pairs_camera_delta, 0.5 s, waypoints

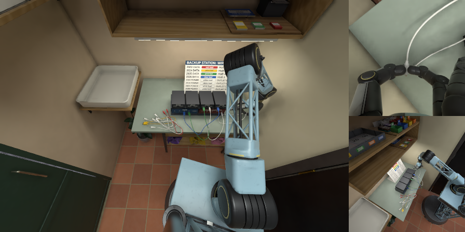R 603 -17 1035, 0 56 83, -84 -45 30, 2, tips 0 -14 158, 30 125 157, 0 11 160, -30 125 156. Base. Camera 897, 0 -55 -83

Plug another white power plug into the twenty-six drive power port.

position x=-6 y=-19 z=-36 rotation rx=+2.9 ry=+1.1 rz=+2.1 grip=-2 thumb thumb_x=+0 thumb_y=+18 thumb_z=-12 index index_x=+0 index_y=+1 index_z=-1 middle middle_x=+0 middle_y=-28 middle_z=-21 ring ring_x=+0 ring_y=+1 ring_z=-1 | base forward=+0 left=+0 turn_left=+0.0
